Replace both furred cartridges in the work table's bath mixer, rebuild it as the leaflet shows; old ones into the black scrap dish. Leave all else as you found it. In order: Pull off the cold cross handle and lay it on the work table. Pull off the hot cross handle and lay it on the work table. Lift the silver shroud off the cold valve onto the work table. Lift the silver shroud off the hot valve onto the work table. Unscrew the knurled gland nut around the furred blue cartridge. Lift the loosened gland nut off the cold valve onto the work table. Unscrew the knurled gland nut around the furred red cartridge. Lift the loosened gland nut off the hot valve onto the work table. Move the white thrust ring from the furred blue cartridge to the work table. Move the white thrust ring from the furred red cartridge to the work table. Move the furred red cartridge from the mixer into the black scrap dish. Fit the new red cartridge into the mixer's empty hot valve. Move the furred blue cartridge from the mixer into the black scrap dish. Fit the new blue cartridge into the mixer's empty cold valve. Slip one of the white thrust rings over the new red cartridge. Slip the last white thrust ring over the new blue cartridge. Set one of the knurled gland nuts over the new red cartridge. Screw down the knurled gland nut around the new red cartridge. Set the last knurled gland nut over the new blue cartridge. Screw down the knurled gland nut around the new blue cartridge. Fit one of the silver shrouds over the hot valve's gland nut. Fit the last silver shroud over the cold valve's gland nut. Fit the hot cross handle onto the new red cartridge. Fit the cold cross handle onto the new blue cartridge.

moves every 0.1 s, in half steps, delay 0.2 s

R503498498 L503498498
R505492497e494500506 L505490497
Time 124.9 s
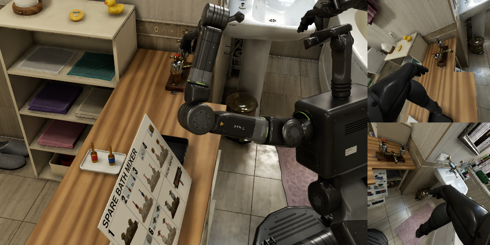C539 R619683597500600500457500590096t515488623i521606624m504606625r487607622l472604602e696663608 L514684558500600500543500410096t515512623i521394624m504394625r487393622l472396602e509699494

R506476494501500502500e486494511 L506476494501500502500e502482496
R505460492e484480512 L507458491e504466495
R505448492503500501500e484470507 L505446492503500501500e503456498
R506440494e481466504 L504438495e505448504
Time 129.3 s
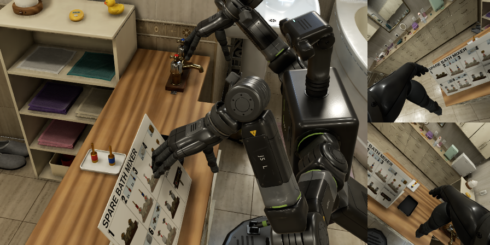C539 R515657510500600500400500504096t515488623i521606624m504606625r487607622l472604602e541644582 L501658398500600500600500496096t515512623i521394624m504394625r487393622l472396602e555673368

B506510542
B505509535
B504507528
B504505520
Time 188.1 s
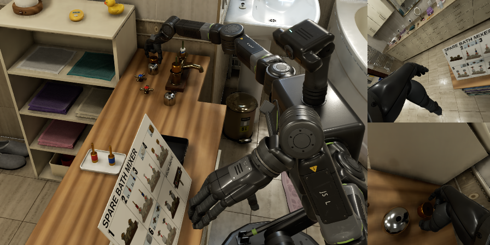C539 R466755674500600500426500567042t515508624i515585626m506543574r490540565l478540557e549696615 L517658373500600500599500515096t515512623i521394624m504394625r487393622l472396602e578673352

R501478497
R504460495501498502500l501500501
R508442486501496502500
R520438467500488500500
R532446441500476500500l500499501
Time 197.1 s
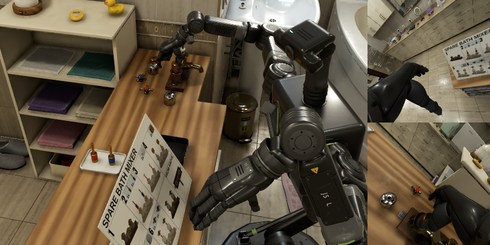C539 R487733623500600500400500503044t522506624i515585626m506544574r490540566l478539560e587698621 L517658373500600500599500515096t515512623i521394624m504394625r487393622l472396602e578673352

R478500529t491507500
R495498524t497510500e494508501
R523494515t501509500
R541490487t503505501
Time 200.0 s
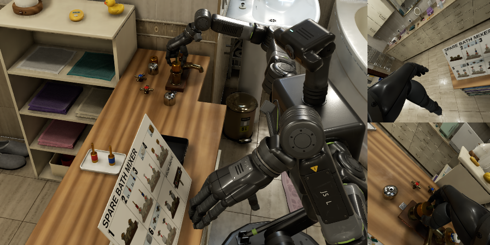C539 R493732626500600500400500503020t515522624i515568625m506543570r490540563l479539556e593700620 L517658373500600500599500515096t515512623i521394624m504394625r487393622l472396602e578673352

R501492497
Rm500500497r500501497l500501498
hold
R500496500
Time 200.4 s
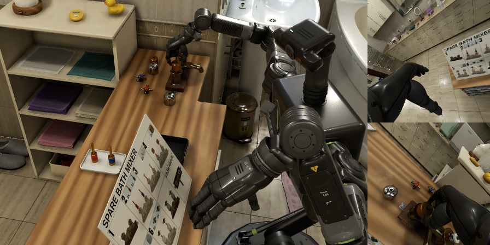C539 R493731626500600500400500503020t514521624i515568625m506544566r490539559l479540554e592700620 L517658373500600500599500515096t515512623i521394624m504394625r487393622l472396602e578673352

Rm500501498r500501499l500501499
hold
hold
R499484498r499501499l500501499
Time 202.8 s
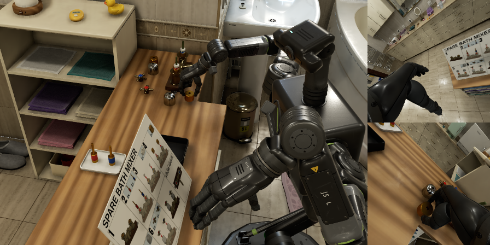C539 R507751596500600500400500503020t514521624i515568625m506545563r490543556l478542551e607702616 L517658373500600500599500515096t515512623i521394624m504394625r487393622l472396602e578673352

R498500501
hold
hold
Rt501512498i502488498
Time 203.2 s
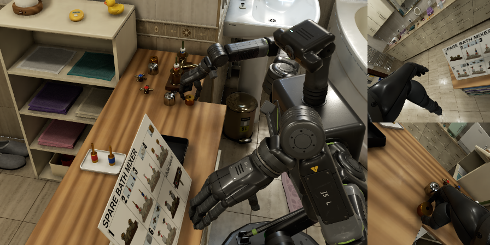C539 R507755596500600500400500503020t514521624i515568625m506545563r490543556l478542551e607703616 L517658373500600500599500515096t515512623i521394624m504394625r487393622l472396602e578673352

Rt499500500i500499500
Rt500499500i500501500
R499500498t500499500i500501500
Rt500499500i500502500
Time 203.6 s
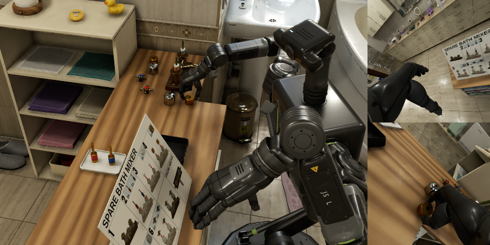C539 R507755596500600500400500503022t514520624i515569626m506545563r490543556l478542551e607703616 L517658373500600500599500515096t515512623i521394624m504394625r487393622l472396602e578673352

Rt500498500i500502500
Rt501494500i500507500m500499504r500498503l501498502
Rt501495500m500498507r500499503l500499502
Rt501499500m500498507r500498506l500499504
Rm500500506r500499504l500499503
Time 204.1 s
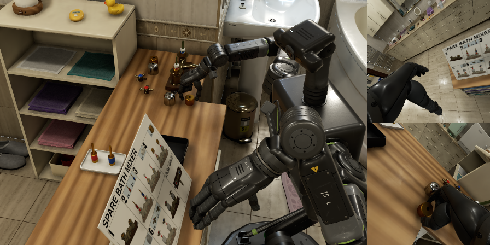C539 R507755595500600500400500503029t514515624i515575626m506544565r490542558l478541552e607703616 L517658373500600500599500515096t515512623i521394624m504394625r487393622l472396602e578673352

Rm500501505r500500504l501498504
Rr500500502
R500492500r500500502l501500504
R500482500r500500502l500500502
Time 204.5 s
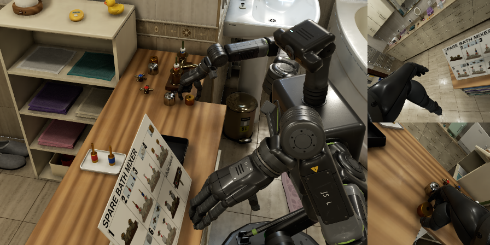C539 R507755595500600500400500503030t515515624i515578626m506543573r490541563l478539557e607703616 L517658373500600500599500515096t515512623i521394624m504394625r487393622l472396602e578673352

R500466500r500500502l500500502
R499450498r500499501
R499448498e498502501
R499460498e494502501
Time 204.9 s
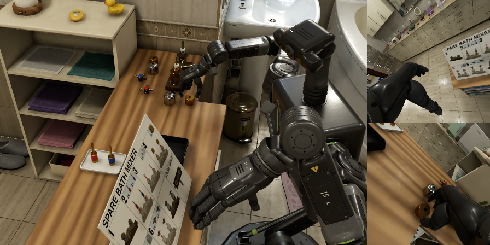C539 R507750596500600500400500503030t515516624i515578626m506543574r490541566l478539560e607702616 L517658373500600500599500515096t515512623i521394624m504394625r487393622l472396602e578673352

R498474501e498504501
hold
R500498500
R499498498
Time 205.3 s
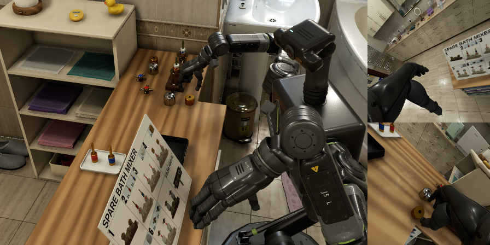C539 R507742596500600500400500503030t515516624i515578626m506543574r490540566l478539560e607703617 L517658373500600500599500515096t515512623i521394624m504394625r487393622l472396602e578673352

hold
Rt500499500i500501500
Rt500493501i500508501
Rt500484501i500518500
Rt500477499i500523498
Rt500480498i501518497
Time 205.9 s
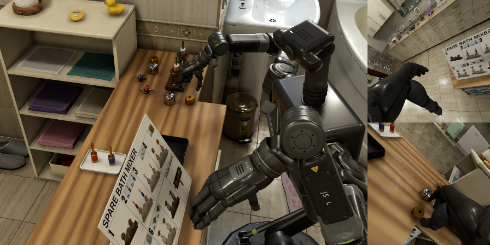C539 R507742596500600500400500503034t515514625i515581626m506543574r490540566l478539560e606703616 L517658373500600500599500515096t515512623i521394624m504394625r487393622l472396602e578673352

hold
hold
hold
hold
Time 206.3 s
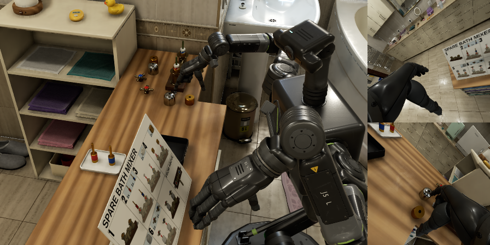C539 R507742596500600500400500503070t515489623i515605624m506543574r490540566l478539560e606703616 L517658373500600500599500515096t515512623i521394624m504394625r487393622l472396602e578673352

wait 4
R498498501t500502501i500498501
R498490508t500511502i499488502
R498480520t500515501i499483498
R496460540
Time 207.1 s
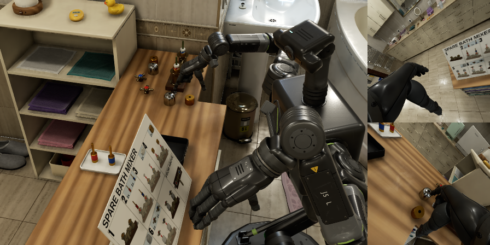C539 R507742596500600500400500503070t515489623i515604624m506543574r490540566l478539560e606703617 L517658373500600500599500515096t515512623i521394624m504394625r487393622l472396602e578673352

R493444558i500491489
R491432571i501489484e487502505
R491426575t500500497i502489487e472502507
R490424578t500505493i501491494
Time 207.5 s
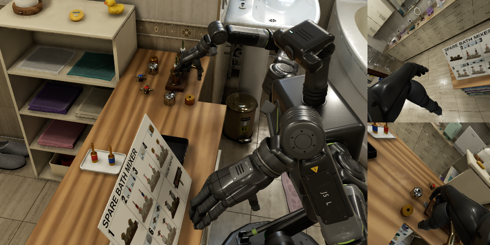C539 R506733605500600500400500503044t515504625i515583617m506543574r490540566l478539560e606702617 L517658373500600500599500515096t515512623i521394624m504394625r487393622l472396602e578673352

R491428582t501511485i501497499
R489448591t501511484i501497500
R489474599t500509489i500498500
R490506604t499501501e469498507
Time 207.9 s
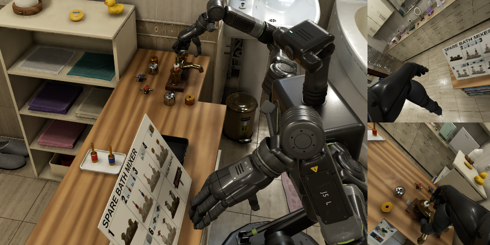C539 R504718623500600499400500503030t516513614i517573608m506543574r490540566l478539560e600701619 L517658373500600500599500515096t515512623i521394624m504394625r487393622l472396602e578673352

R490528604t500503500i501494499m500500499r500500499l501500499
R489540602t501502498i500499500m500500501r500500501l501500500
R490544597t501500497i500501500
R491544575t500501498m500500501r500500501
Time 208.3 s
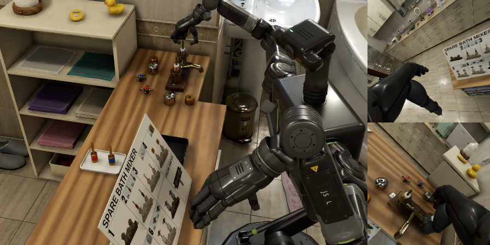C539 R502720645500600499400500503023t516519609i517569607m506543574r490540565l479539559e593700620 L517658373500600500599500515096t515512623i521394624m504394625r487393622l472396602e578673352

R494544552t500502499i500499499m500500499r500500499
R496538528t500507499i501494498m500500497r500500497l500500498
R499530510t500501500i500501500m500500499r500500499l499500500
R500516500t500500501m500500501r500500501l500500501
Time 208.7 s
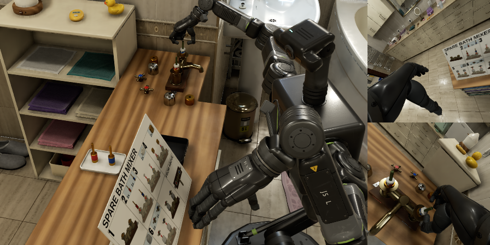C539 R500730660500600499400500503021t516521606i517570607m506543574r490540566l479539560e587699621 L517658374500600500599500515096t515512623i521394624m504394625r487393622l472396602e578673352

Rl500500501
hold
hold
hold
R501504497t501503500i500498501
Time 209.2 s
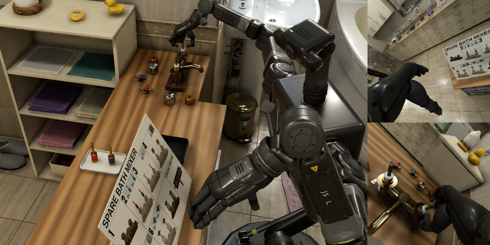C539 R500733660500600500400500503020t516522607i517571607m506543574r490540566l478539560e587699621 L517658373500600500599500515096t515512623i521394624m504394625r487393622l472396602e578673352

R501512497t500504499i500497500m500500499r500500499l500500499
R501514497t500502499i500499500m500501500r499500500l501500500
R499512498t500501499i500498499m500501500r499500500
R499506498t501505498i501494498m500500498r500500498l500501498
Rt500499500i500499500m500499500r501500500l500501500
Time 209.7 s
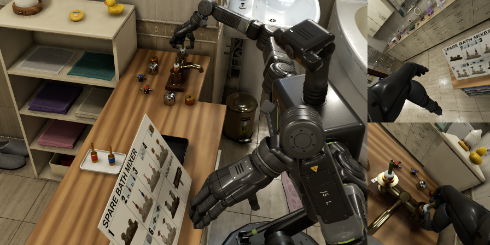C539 R500735660500600500400500503016t517525606i517569607m506544574r490540566l479539559e588699621 L517658373500600500599500515096t515512623i521394624m504394625r487393622l472396602e578673352

Rt501504499i501496499m500499499r501500499l500500499
R499498498t500499501i500502501m500500502r500500501l500500501
Rt500500501i500499501
Rt500503501i500497501
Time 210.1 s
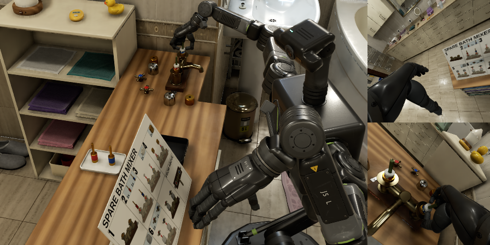C539 R500736660500600500400500503013t517527605i518566607m506543573r490540565l479540559e588699621 L517658373500600500599500515096t515512623i521394624m504394625r487393622l472396602e578673352

hold
Rt500504500i500495500
Rt500501499i500498499
Rt501505497i501495497m500500497r500500498l501500498
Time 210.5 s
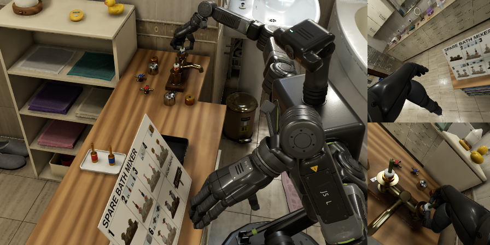C539 R500736660500600500400500503010t517529606i518564608m506543574r490540566l478540559e588699621 L517658373500600500599500515096t515512623i521394624m504394625r487393622l472396602e578673352

Rt501509496i502491495r500500497
Rt501510496m500500497r500500497l501500497
R501496497t501511496i502490495m500500497r500500497
R501488497m500500497r500500497l501500498
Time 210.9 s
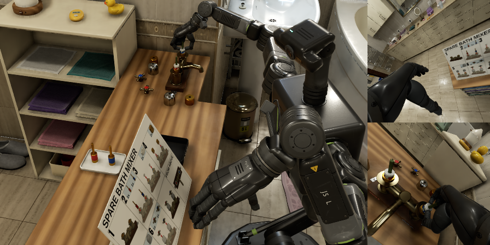C539 R500736660500600500400500503008t518530606i518563607m506543572r490540564l479540558e588699621 L517658373500600500599500515096t515512623i521394624m504394625r487393622l472396602e578673352

R499476498i502489495m500500497r500500497l500500498
R499460498m500500497r500500497l500500498
R499446498
R499428498m500500497r500501498l500501498e481500500
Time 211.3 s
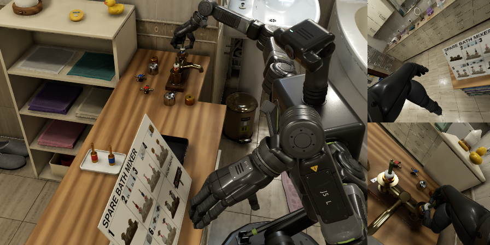C539 R500734660500600500400500503008t518531606i518563607m506544568r490540560l479540555e588699621 L517658373500600500599500515096t515512623i521394624m504394625r487393622l472396602e578673352

R498422497
R492436482m500500497r500501498l500501498
R483462464
R470488441t500510495m500501499r500501499l500501499
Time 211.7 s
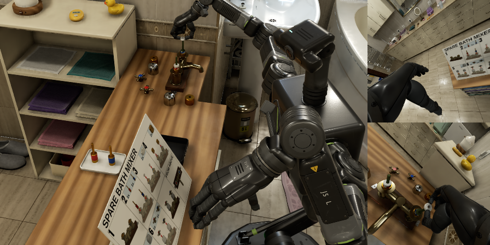C539 R500721660500600500400500503008t518531606i519563608m506544565r490541558l478541553e584698621 L517658373500600500599500515096t515512623i521394624m504394625r487393622l472396602e578673352

R458506422
R453516409
R452518403m500501499r499502499
R451520401
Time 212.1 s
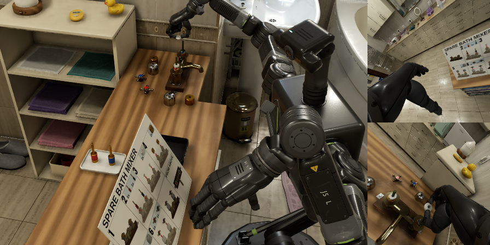C539 R494717649500600500400500503008t518531606i519563608m506544563r490541556l478542551e583697621 L517658373500600500599500515096t515512623i521394624m504394625r487393622l472396602e578673352

R450524404
R452534408
R454544411
R457554416
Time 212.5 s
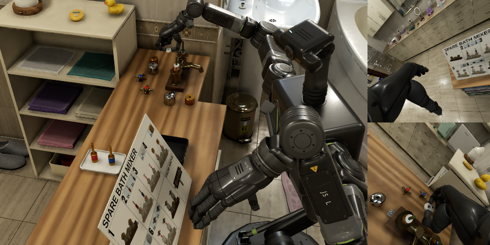C539 R484722629500600500400500503008t518531606i519563608m506545562r490543556l478542551e581696621 L517658373500600500599500515096t515512623i521394624m504394625r487393622l472396602e578673352

R459562420
R460566424
R460566424
R464562428
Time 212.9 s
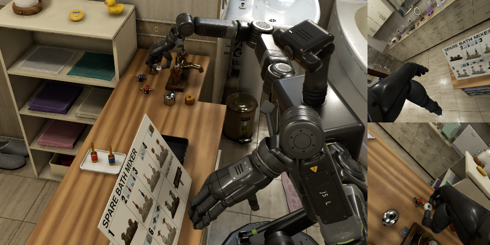C539 R475733611501600500400501503008t518531606i519563608m506545562r490543556l478542551e575695621 L517658373500600500599500515096t515512623i521394624m504394625r487393622l472396602e578673352

R467560433
R479556457
R488556477
R498554492
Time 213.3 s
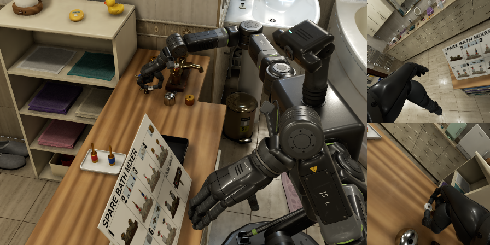C539 R467747595501600500400501503008t518531606i519563608m506545562r490543556l478542551e566695620 L517658373500600500599500515096t515512623i521394624m504394625r487393622l472396602e578673352

R501550497
R501536502
R501522502
R500508500
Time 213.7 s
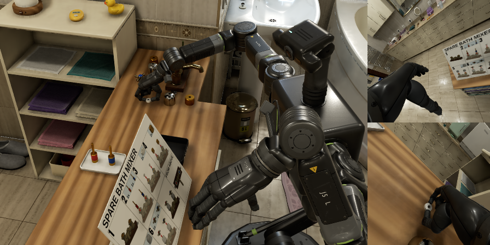C539 R465759592500600500400500503008t518531606i519563608m506545562r490543556l478542551e562696619 L517658373500600500599500515096t515512623i521394624m504394625r487393622l472396602e578673352

hold
hold
hold
hold
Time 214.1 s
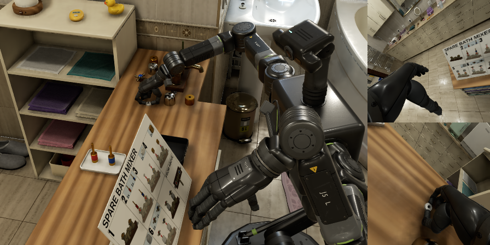C539 R465762592500600500400500503008t518531606i519563608m506545562r490543556l478542551e561696619 L517658373500600500599500515096t515512623i521394624m504394625r487393622l472396602e578673352

hold
R503498501
hold
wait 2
Rt500505498i501494497
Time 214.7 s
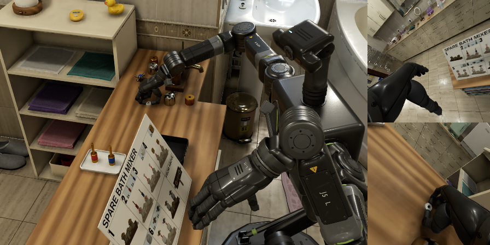C539 R465762592500600500400500503008t518531606i519563608m506545562r490543556l478542551e562696619 L517658373500600500599500515096t515512623i521394624m504394625r487393622l472396602e578673352

Rt501500500i500499500
Rt500499500i500501500
Rt500498500i500502500
Rt499497500i500502500
Rt499497500i499503500
Rt499493501i499506500m500499504r500498504l501498502
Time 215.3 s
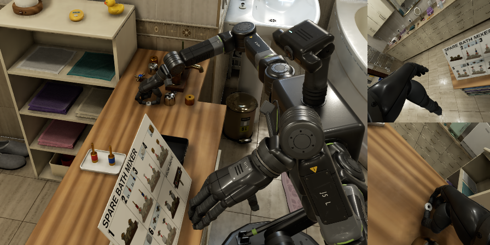C539 R465762593500600500400500503011t519529606i519565608m506545562r490543556l478542551e562696619 L517658373500600500599500515096t515512623i521394624m504394625r487393622l472396602e578673352

Rt499495500m500498507r500499504l500499503
Ri499504500m500499508r500498507l501498505
Rm500500506l500500504
Rm500500505r500500503l500500502
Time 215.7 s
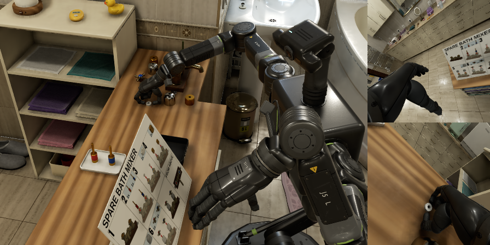C539 R465762593500600500400500503019t518523607i518570608m506544566r490542559l478540553e562696619 L517658373500600500599500515096t515512623i521394624m504394625r487393622l472396602e578673352

Ri499501499r500500502l500500502
R502492499r500500502
R502482499
R500460500i500499500r500500502l501500501
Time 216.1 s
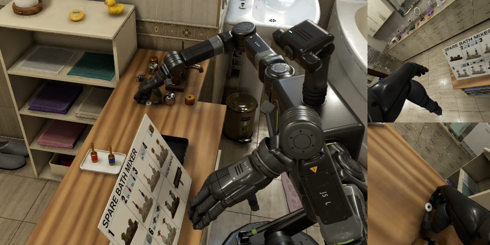C539 R465762593500600500400500503020t517522606i517572608m506543574r490541564l478540557e562696619 L517658373500600500599500515096t515512623i521394624m504394625r487393622l472396602e578673352

R500436500
R509422507
R521424520l500499501
R535430540
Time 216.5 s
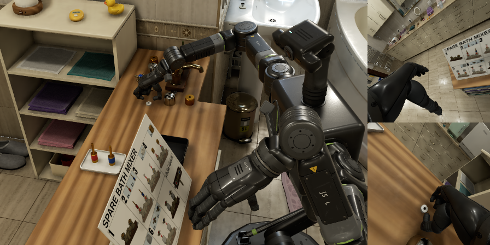C539 R465755593500600500400500503020t517522606i517571607m506543574r490541566l479540559e563696619 L517658373500600500599500515096t515512623i521394624m504394625r487393622l472396602e578673352

R547438556
R555440565
R559440567
R560440569e557508501
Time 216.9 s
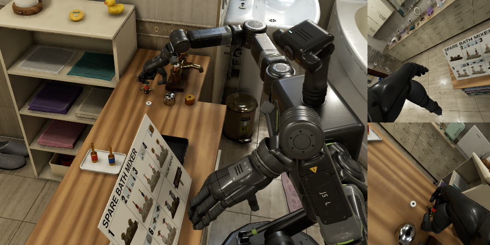C539 R472740600500600500400500503020t517522606i517571607m506543574r490541566l478539560e572694621 L517658373500600500599500515096t515512623i521394624m504394625r487393622l472396602e578673352

R557442569
R555446565
R547456556
R537474543
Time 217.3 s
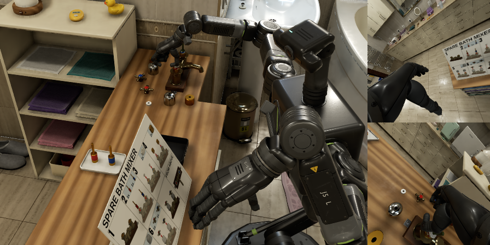C539 R484728615500600500400500503020t517522606i517571607m506543574r490541566l478539560e585695621 L517658373500600500599500515096t515512623i521394624m504394625r487393622l472396602e578673352

R525500530
R515524517
R507542508
R501546502
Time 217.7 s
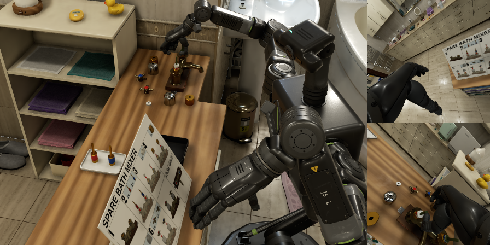C539 R492722625500600500400500503020t517522606i517571607m506543574r490541566l478539560e591696620 L517658373500600500599500515096t515512623i521394624m504394625r487393622l472396602e578673352

R500538500
R499524498
hold
hold
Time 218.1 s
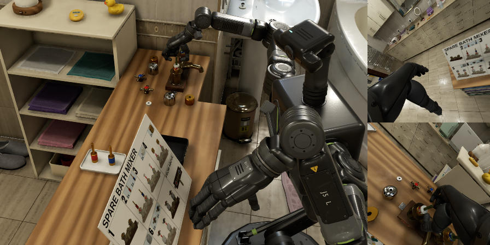C539 R493731626500600500400500503020t517522606i517571607m506543574r490541566l478539560e593696620 L517658373500600500599500515096t515512623i521394624m504394625r487393622l472396602e578673352

hold
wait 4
R499500498
hold
R499498498
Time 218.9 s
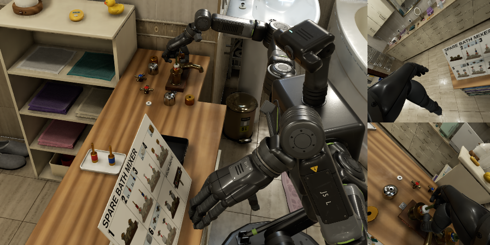C539 R493733626500600500400500503020t517522606i517571607m506543574r490541566l478539560e594696620 L517658373500600500599500515096t515512623i521394624m504394625r487393622l472396602e578673352

hold
R499498498
R499500498t500503500i500498500
R499506498t499502500i500499500
R500512500t500505499i501496499m500500499r500500498l500501499
R500514500t500501500i500499500m500500501r500500499l501500500
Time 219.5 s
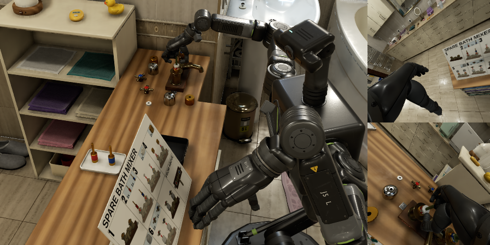C539 R493733626500600500400500503018t517524606i517570607m506543574r490541566l478539560e594696620 L517658373500600500599500515096t515512623i521394624m504394625r487393622l472396602e578673352

R500514500t500503499i500496499m500500499r500500499l501500499
Rt500499500i500499501m500500501r500500501l500500501
Rt500501500i500498500m500501500l500501500
R499498498t501505499i501495499m500500498r500500498l500501498
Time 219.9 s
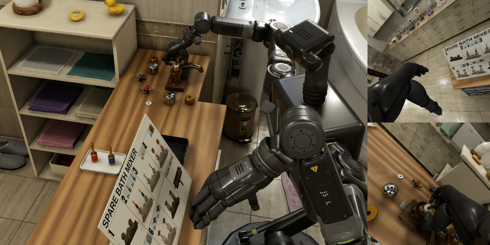C539 R493736626500600500400500503013t517527606i517567607m506543574r490541565l479539559e594695620 L517658373500600500599500515096t515512623i521394624m504394625r487393622l472396602e578673352

Rt500500501i500501501m500500501r500499500l501500500
Rm500500501r500500501l500499501
Ri500498501
Rt500499500i500495500
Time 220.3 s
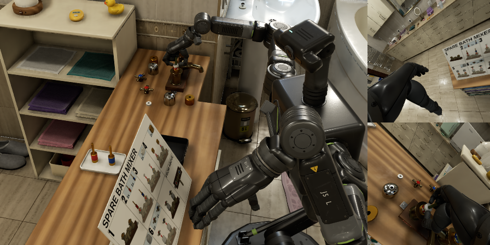C539 R493736626500600500400500503012t517528606i518566607m506543574r490540565l479539559e594695620 L517658373500600500599500515096t515512623i521394624m504394625r487393622l472396602e578673352

Ri500495500
Ri500495500
Ri501495500
Rt500501500i500499499
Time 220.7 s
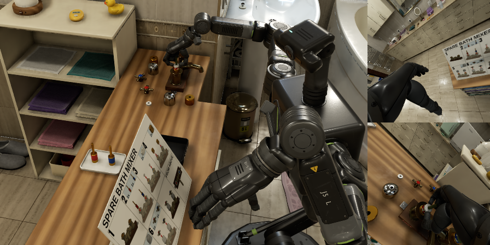C539 R493736626500600500400500503012t517527606i518562608m506544574r490540566l478539560e594695620 L517658373500600500599500515096t515512623i521394624m504394625r487393622l472396602e578673352

Rt501505498i501497497m500500499r500500499l501500499
Rt501510497i501493496m500500497r500500497l501500497
Rt501511496i502490495
R502488499t500509496i502489494m500500497r500500497l501500497
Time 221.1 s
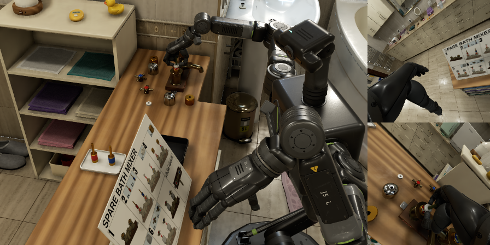C539 R493736626500600500400500503009t518529606i518561608m506544574r490540566l479539559e594695620 L517658373500600500599500515096t515512623i521394624m504394625r487393622l472396602e578673352

R501476497t500510496i502487494m500500497r500500497l501501497
R499460498m500500497r500500497e496506500
R499446498t500510495i503487493m500500497r500500497l500500498e489506502
R499432498m500500497r500500497l500500498e485502502
